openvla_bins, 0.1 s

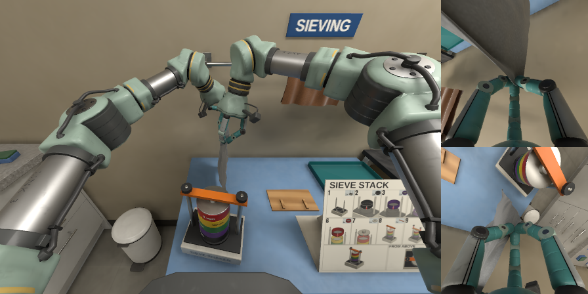R 16 -24 515, -21 84 50, -98 -16 -14, 1, tips 0 -9 144, 7 4 143, -7 5 143. L 13 -161 661, 40 29 87, -90 28 33, 0, tips 0 10 145, 5 -4 145, -5 -3 144. Base. Head 0 36. Camera 1422, 0 -81 -59

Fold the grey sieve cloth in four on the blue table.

136 129 129 128 128 128 0 128 128 128 128 128 128 128 128 128 136 129 129 128 128 128 0 128 128 128 128 128 128 128 128 128 128 128 128 128 128
